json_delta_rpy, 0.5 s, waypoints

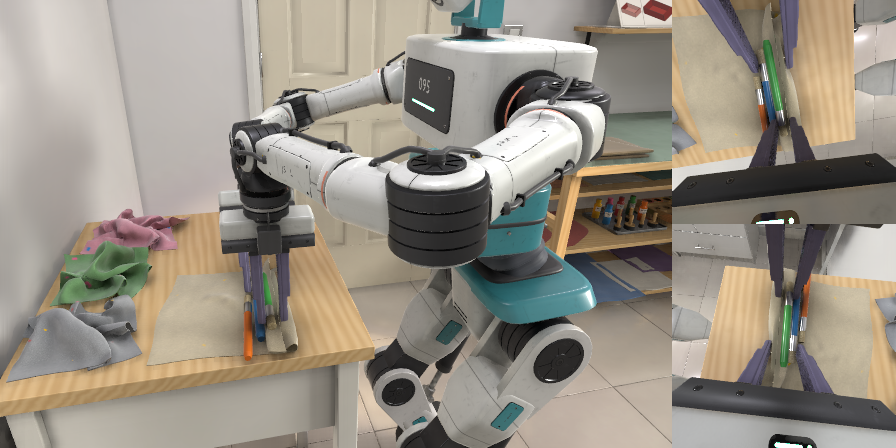R 434 40 820, -1 47 -88, 100 -4 -3, 47. L 431 152 835, 0 0 -100, -100 1 0, 22. Base. Camera 470 790 1270, -19 -89 -41, -98 21 0

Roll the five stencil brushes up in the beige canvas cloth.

{"right": {"rotation": {"roll": 0.0, "pitch": -0.1, "yaw": 0.0}, "grip": 0.36}, "left": {"position": {"x": 3.3, "y": 7.6, "z": 20.9}}, "base": {"forward": -0.1, "left": 0.0, "turn_left": 0.0}}
